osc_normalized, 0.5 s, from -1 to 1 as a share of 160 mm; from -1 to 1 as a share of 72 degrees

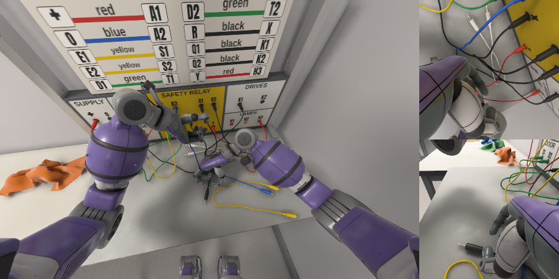R 320 7 855, -52 10 -85, 19 98 0, 11, tips 17 29 106, 18 66 108, 6 43 74, -10 40 66. L 445 1 1039, 28 -95 -14, 1 -15 99, 12, tips 18 -28 107, 17 -66 108, 6 -43 74, -10 -41 66. Base. Head 0 52. Camera 137 0 1362, 62 0 -79, 0 -100 0

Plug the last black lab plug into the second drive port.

[-0.118, 0.021, -0.188, 0.000, 0.000, 0.014, 0.77, 0.000, 0.000, 0.000, 0.000, 0.000, 0.000, 0.000, 0.000, 0.000, 0.000, 0.000, 0.000, 0.000, 0.000, 0.000, 0.000, 0.000, 0.000, 0.75, 0.000, 0.000, 0.000, 0.000, 0.000, 0.000, 0.000, 0.000, 0.000, 0.000, 0.000, 0.000, 0.000, 0.000, 0.000, 0.000, 0.000]
